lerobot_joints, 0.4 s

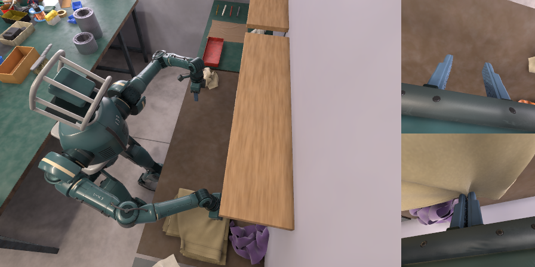R joints 82 5 -97 49 -113 50 40, 699 -16 835, 56 15 -81, -25 97 0, 2. L joints 136 96 -112 115 96 -113 36, 311 457 1002, 1 0 -100, -26 97 0, 50. Torso joints 328. Base. Camera 681 -281 1929, -23 48 -85, 90 43 0
{"right_j1.pos": 82.4, "right_j2.pos": 5.3, "right_j3.pos": -96.7, "right_j4.pos": 49.1, "right_j5.pos": -112.9, "right_j6.pos": 49.9, "right_j7.pos": 39.7, "right_grip.pos": 2, "left_j1.pos": 136.3, "left_j2.pos": 95.6, "left_j3.pos": -112.3, "left_j4.pos": 115.0, "left_j5.pos": 96.4, "left_j6.pos": -113.1, "left_j7.pos": 36.4, "left_grip.pos": 46, "t1.pos": 327.7, "forward.pos": 0.0, "left.pos": 0.0, "turn_left.pos": 0.0}

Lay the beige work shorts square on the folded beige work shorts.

{"right_j1.pos": 82.2, "right_j2.pos": 4.8, "right_j3.pos": -96.7, "right_j4.pos": 48.7, "right_j5.pos": -112.7, "right_j6.pos": 49.9, "right_j7.pos": 39.6, "right_grip.pos": 3, "left_j1.pos": 136.2, "left_j2.pos": 95.5, "left_j3.pos": -112.3, "left_j4.pos": 115.0, "left_j5.pos": 96.3, "left_j6.pos": -113.1, "left_j7.pos": 36.4, "left_grip.pos": 46, "t1.pos": 327.6, "forward.pos": 0.0, "left.pos": 0.1, "turn_left.pos": 0.0}
